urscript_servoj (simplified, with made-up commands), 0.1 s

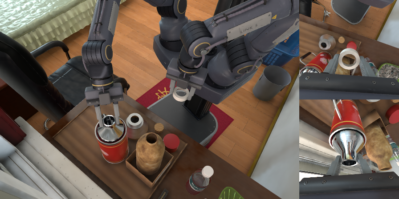R joints -11 53 24 73 -23 40 -29, 595 100 267, 25 51 -83, -90 44 0, 42. L joints -28 6 -12 113 -20 68 53, 359 180 323, 0 0 -100, -47 88 0, 52. Torso joints 551. Base. Camera 724 427 889, -38 -42 -82, -78 62 5
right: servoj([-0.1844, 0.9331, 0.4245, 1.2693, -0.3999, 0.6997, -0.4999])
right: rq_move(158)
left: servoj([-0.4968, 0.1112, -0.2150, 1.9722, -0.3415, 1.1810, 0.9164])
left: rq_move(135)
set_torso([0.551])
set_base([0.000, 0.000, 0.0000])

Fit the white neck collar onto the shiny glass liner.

right: servoj([-0.1848, 0.9346, 0.4244, 1.2668, -0.3997, 0.7009, -0.5006])
right: rq_move(127)
left: rq_move(152)
set_base([0.000, 0.000, 0.0003])
